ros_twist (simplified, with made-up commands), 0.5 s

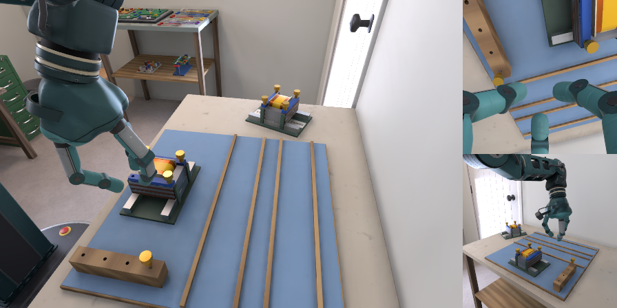R 618 -53 187, 19 10 -98, 63 75 20, 31, tips 0 -23 152, 20 12 152, -21 12 152. Base. Camera 839 -286 455, -21 74 -64, 97 25 -3

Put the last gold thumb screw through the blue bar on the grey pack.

twist: {linear: {x: 0.034, y: -0.072, z: 0.022}, angular: {x: -0.10, y: 0.14, z: 1.67}}
gripper: {position: 0.031}
thumb: {thumb_x: 0.000, thumb_y: 0.000, thumb_z: 0.000}
index: {index_x: 0.000, index_y: 0.000, index_z: 0.000}
middle: {middle_x: 0.000, middle_y: 0.000, middle_z: 0.000}
cmd_vel: {linear: {x: 0.000, y: 0.000}, angular: {z: 0.000}}
